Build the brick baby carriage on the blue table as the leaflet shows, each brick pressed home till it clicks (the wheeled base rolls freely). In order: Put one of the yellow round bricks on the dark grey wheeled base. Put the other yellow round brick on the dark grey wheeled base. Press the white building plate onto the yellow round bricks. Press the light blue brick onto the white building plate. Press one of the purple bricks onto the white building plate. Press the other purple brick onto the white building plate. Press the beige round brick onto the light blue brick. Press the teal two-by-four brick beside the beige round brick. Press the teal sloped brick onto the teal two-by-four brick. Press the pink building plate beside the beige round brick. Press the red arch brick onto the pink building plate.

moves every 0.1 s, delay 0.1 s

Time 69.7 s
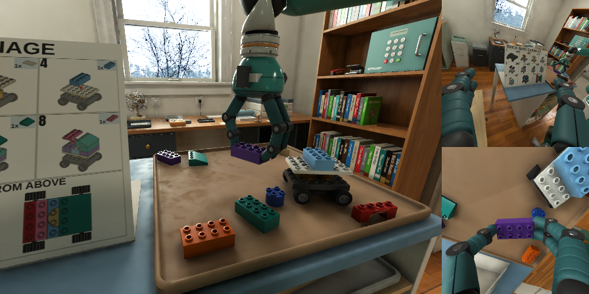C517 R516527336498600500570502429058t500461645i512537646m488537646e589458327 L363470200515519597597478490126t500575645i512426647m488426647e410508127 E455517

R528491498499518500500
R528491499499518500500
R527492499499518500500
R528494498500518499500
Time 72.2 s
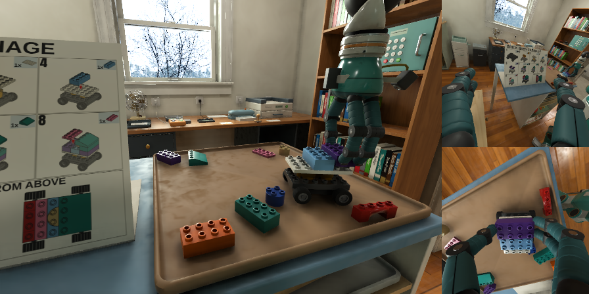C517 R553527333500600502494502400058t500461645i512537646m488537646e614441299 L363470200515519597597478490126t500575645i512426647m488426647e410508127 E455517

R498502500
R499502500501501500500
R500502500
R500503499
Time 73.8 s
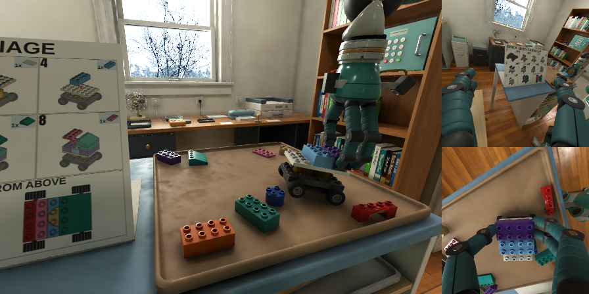C517 R553529334499600503492503400058t500461645i512536646m488536646e614441300 L363470200515519597597478490126t500575645i512426647m488426647e410508127 E455517

hold
hold
R498501500499500497500
R496500500499500494500
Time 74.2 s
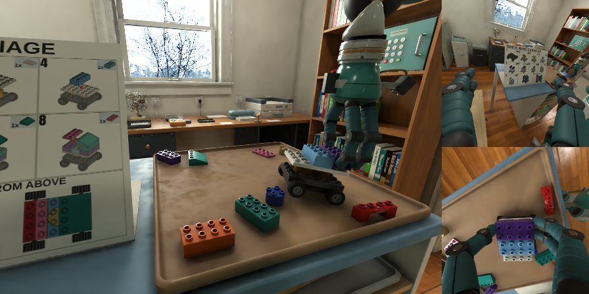C517 R553529334500600503492503400058t500461645i512536646m488536646e614441300 L363470200515519597597478490126t500575645i512426647m488426647e410508127 E455517

R494500500500500492500
R494500500500500492500
R495500500499500492500
R496499501500500494500
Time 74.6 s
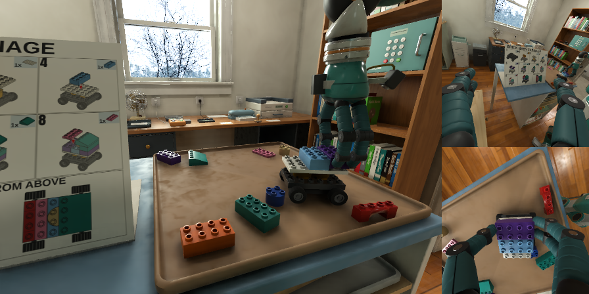C517 R551529334511599502492503400058t500461645i512537646m488537646e611444306 L363470200515519597597478490126t500575645i512426647m488426647e410507127 E455517

R497500500500500496500
R498500500500500497500
hold
hold
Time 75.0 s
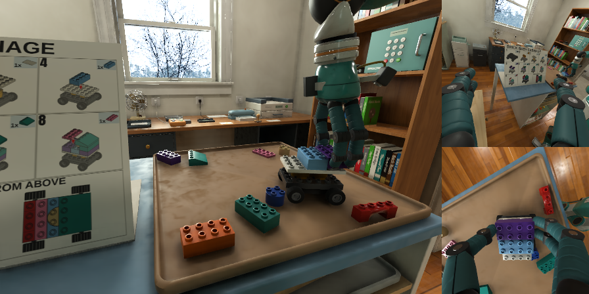C517 R550528334516599502492504400058t500461645i512537646m488537646e608446310 L363470200515519597597478490126t500575645i512426647m488426647e410507127 E455517

hold
R501501500500500502500
R501501500500500503500
R501501500
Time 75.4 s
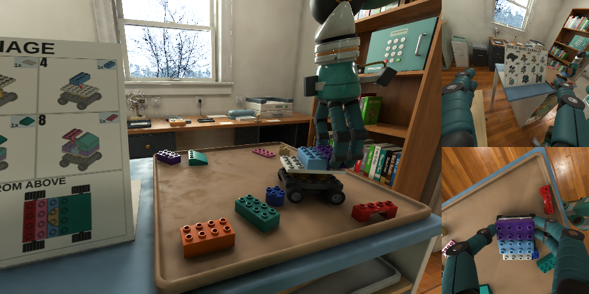C517 R550529334515599502492503400058t500461645i512537646m488537646e608446310 L363470200515519597597478490126t500575645i512426647m488426647e410508127 E455517

R500502500
hold
hold
hold
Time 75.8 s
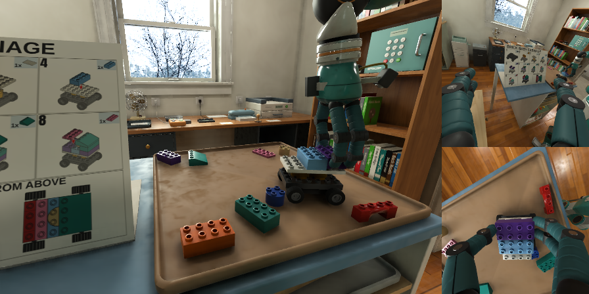C517 R550529334514599502492503400058t500461645i512537646m488537646e608446309 L363470200515519597597478490126t500575645i512426647m488426647e410508127 E455517

R500502499
hold
hold
hold
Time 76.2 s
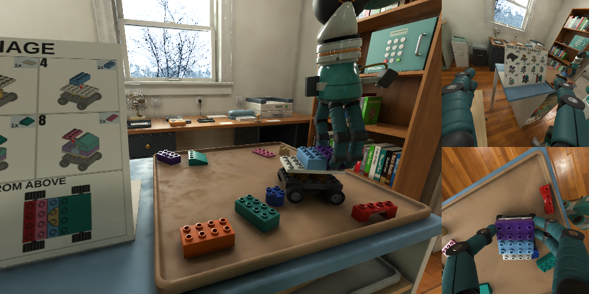C517 R550529334514599502492504400058t500461645i512537646m488537646e608446309 L363470200515519597597478490126t500575645i512426647m488426647e410508127 E455517

R500501500
R500500500t500513498i500491499m500491499
Rt500504500i500497500m500497500
Rt500499500i500501500m500501500
Rt500498500i500502500m500502500
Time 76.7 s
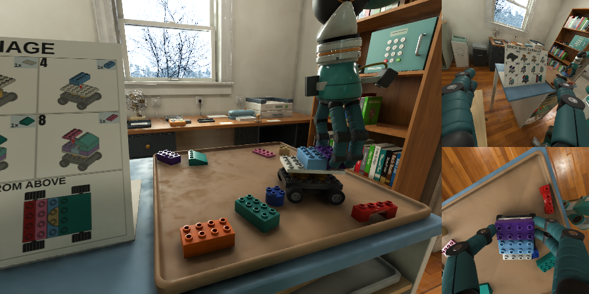C517 R550529334514599502492503400061t500460645i512538647m488538646e608446309 L363470200515519597597478490126t500575645i512426647m488426647e410508127 E455517

Rt500497500i500503500m500503500
Rt500497500i500504500m500504500
Rt500497500i500503500m500503500
Rt500499500i500503500m500502500
R500498500
R499491500500500502500i500501500m500501500
R496484501499500503500m500501500
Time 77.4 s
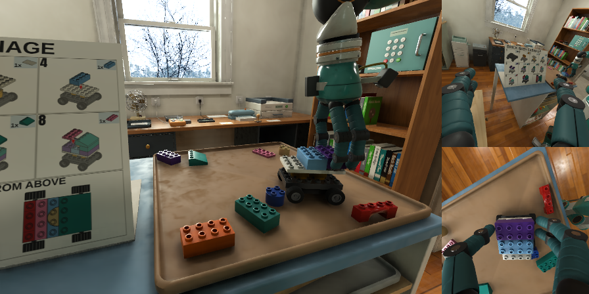C517 R550529334514599502492503400069t500456645i512542647m488542646e608446309 L363470200515519597597478490126t500575645i512426647m488426647e410508127 E455517

R486486502499500505500
R476493503499500507500
R473498504498500508500
R476499504498497507500
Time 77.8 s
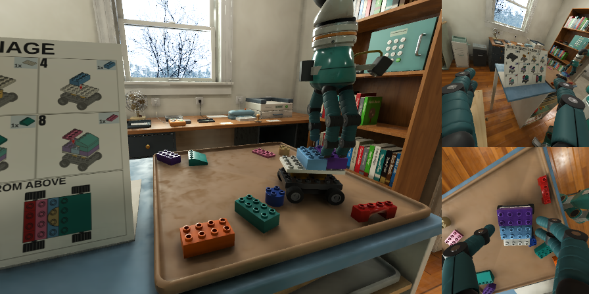C517 R544524335507600501492502400069t500456645i512542647m488542646e608446309 L363470200515519597597478490126t500575645i512426647m488426647e410508127 E455517

R485500503499478504500
R495500500500458501500
R500500499501449500500
R501500500501447500500
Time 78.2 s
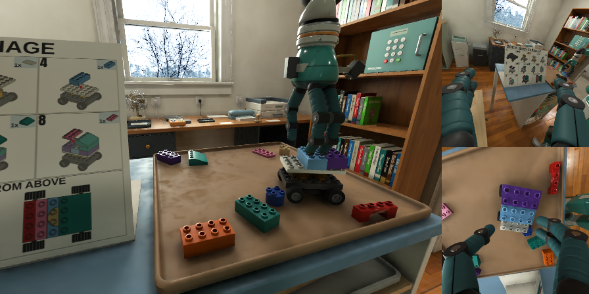C517 R537523335500600499523499403069t500456645i512542647m488542646e606447312 L363470200515519597597478490126t500575645i512426647m488426647e410508127 E455517

R500501500501447500500
R500500500500447500500
R500500500500446500500
R500500500501450500500
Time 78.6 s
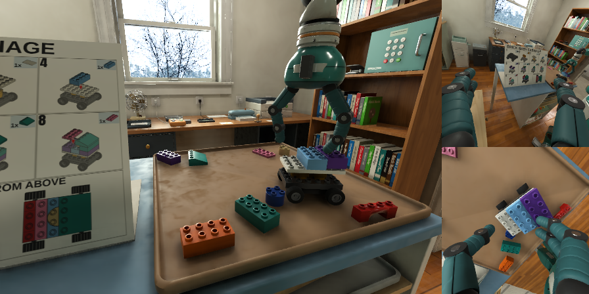C517 R537523335500600500585499447069t500456645i512542647m488542646e606447312 L363470200515519597597478490126t500575645i512426647m488426647e410508127 E455517

R500500500501469500500
R500500500500488500500
hold
hold
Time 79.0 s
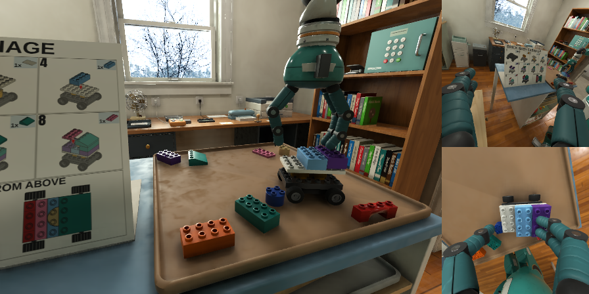C517 R537523335500600500600500492069t500456645i512542647m488542646e606447312 L363470200515519597597478490126t500575645i512426647m488426647e410508127 E455517

R501501500500501501500
R501502499
R501503499
R500504500
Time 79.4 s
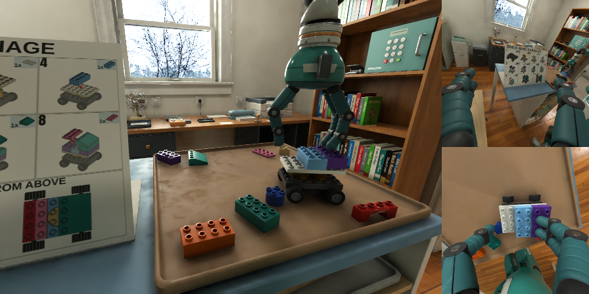C517 R538524335499600500600501492069t500456645i512542647m488542646e606447311 L363470200515519597597478490126t500575645i512426647m488426647e410508127 E455517

R500506500
R500508500
R500511500i500501500m500501501
R500514500
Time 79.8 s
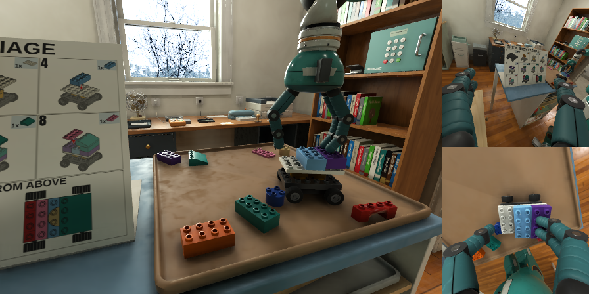C517 R538525335500600500600500492069t500456645i512542646m488542646e606447312 L363470200515519597597478490126t500575645i512426647m488426647e410508127 E455517

R500516500i500502501m500502502
R500516500
R500516500m500503503
Ri500502502
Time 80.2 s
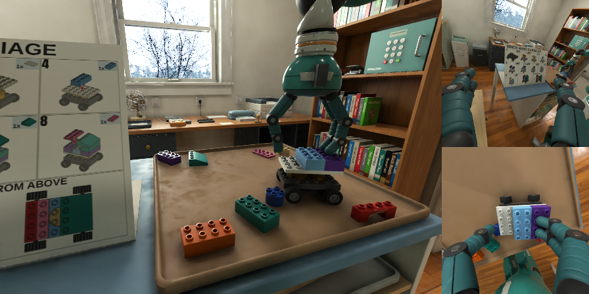C517 R538526336502600500600498492069t500456645i512542645m488542645e605449314 L363471200515519597597478490126t500575645i512426647m488426647e410508127 E455517

Ri500502502
Ri500503502
Rm500503504
Ri500502502
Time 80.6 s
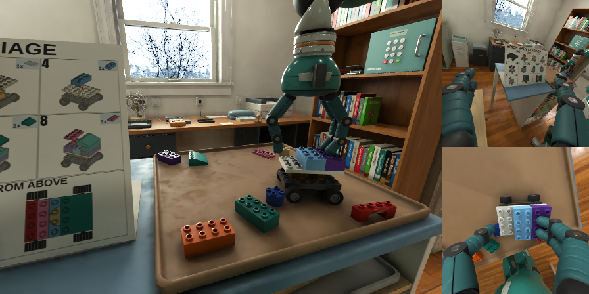C517 R538526336504600500600497492070t500456645i512543646m488543645e605449314 L363471200515519597597478490126t500575645i512426647m488426647e410508127 E455517

hold
hold
hold
Ri500499502m500499504
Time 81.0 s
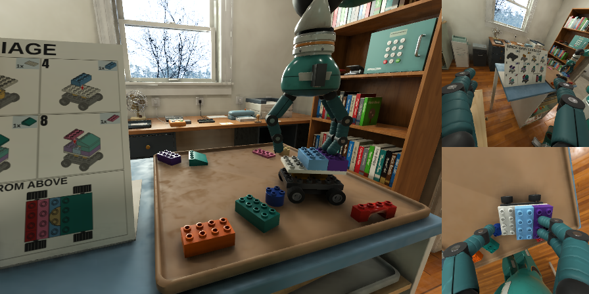C517 R538526336504600500600496492072t500456645i512545647m488545646e604449315 L363471200515519597597478490126t500575645i512426647m488426647e410508127 E455517

Ri500498502
Rm500498503
Ri500496501m500497503
Rm500497503
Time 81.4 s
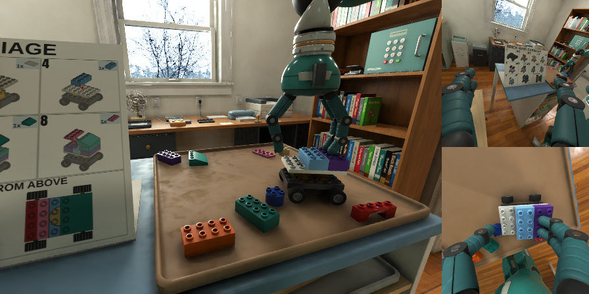C517 R538526336504600500600496492073t500456645i512546647m488546647e604449315 L363471200515519597597478490126t500575645i512426647m488426647e410508128 E455517

Ri500496501m500496503
Ri500496501m500496503
Ri500496500
Ri500496500
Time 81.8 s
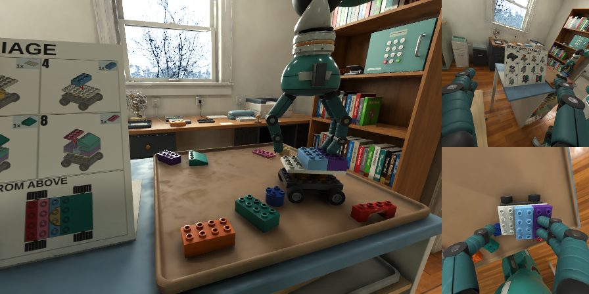C517 R538526336504600500600496492071t500456645i512544647m488544647e604449315 L363470200515519597597478490126t500575645i512426647m488426647e410508127 E455517

Rm500497502
hold
Rm500499503
Ri500500501m500501503
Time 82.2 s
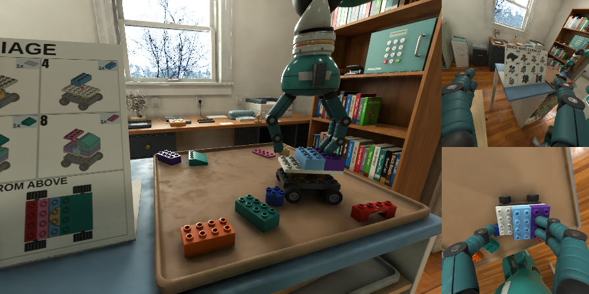C517 R538526336504600500600496492067t500456645i512541646m488541646e604449315 L363470200515519597597478490126t500575645i512426647m488426647e410508127 E455517

Ri500501501m500502503
Ri500502501m500503503
R501514500500500504500i500503501
R501506500500500502500m500504503
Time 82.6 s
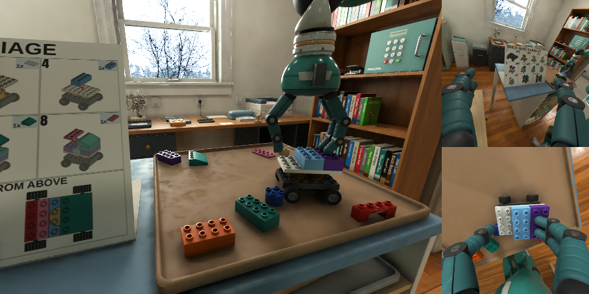C517 R537526336503600500600497492067t500456645i512540646m488540646e605449314 L363470200515519597597478490126t500575645i512426647m488426647e410508127 E455517

R499497501500501501500t500496500i500507501m500508503
R495487502i500507500m500508502
R489480505500502502500t500501500i500501500m500502501
R475488512500506500500t500502500i500497499m500497498e480510519
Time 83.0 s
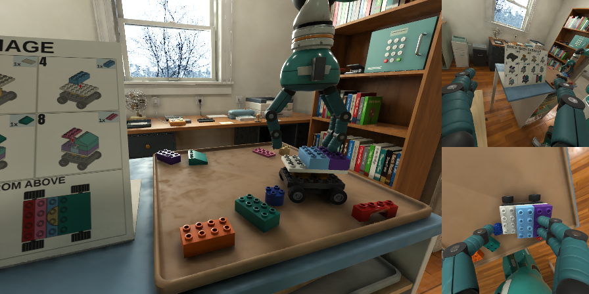C517 R537523336504600499600496491076t500454645i512546647m488547649e604449314 L363470200515519597597478490126t500575645i512426647m488426647e410507127 E455517

R461501519499511498500t500501500i500500499m500506498e463518532
R454509524499513496500t500503500i500497500m500503499e453524535
R454513524499513496500t500497500i500502500m500500499e449525531
R454511523499514497500
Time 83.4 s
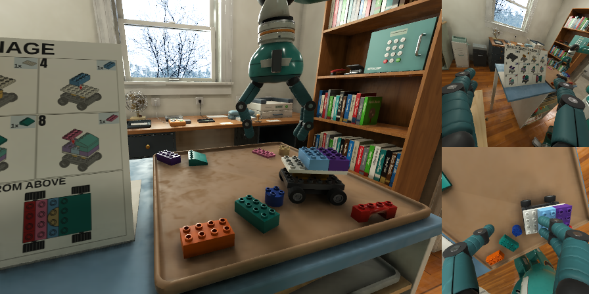C517 R523522343507600498597493478075t500456645i512545646m488550647e591456325 L363470200514519597597478490126t500575645i512426647m488426647e410508127 E455517

R454511522499514497500
R453512523499513496500
R453512524499513496500
R453512524499513497500
